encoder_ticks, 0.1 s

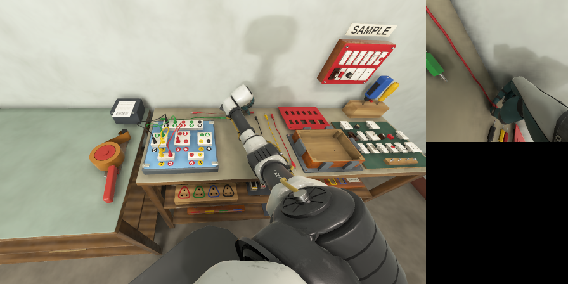R joints 36 35 58 -9 -65 11, 509 -657 14, -28 -44 -85, 85 -53 0, 0, tips 15 36 124, 16 58 125, 6 44 74, -10 40 66, -22 39 59. Torso joints 284. Base. Head -38 46. Camera 96 -54 578, 48 -42 -77, -61 -79 5
2462,2445,2710,1947,1309,2174,0,15,36,124,16,58,125,6,44,74,-10,40,66,-22,39,59,284,0,0,2048,1616,2573

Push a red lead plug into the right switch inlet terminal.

2449,2469,2707,1973,1323,2168,0,16,43,122,17,52,123,6,44,71,-10,40,63,-21,39,56,284,0,0,2048,1616,2573
